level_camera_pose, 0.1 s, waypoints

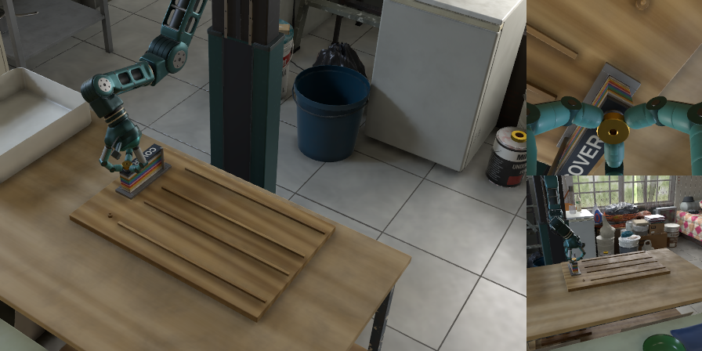R -335 1227 1499, 0 100 1, -85 0 53, 23, tips 0 -20 136, 17 10 135, -17 10 135. Base. Camera 1326, 2 64 77, 100 -3 0
R416807625500600501415500553023t500500500i500500500m500500500 B500500500

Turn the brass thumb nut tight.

R417807625500600500476500597007t500504498i495497497m506497497
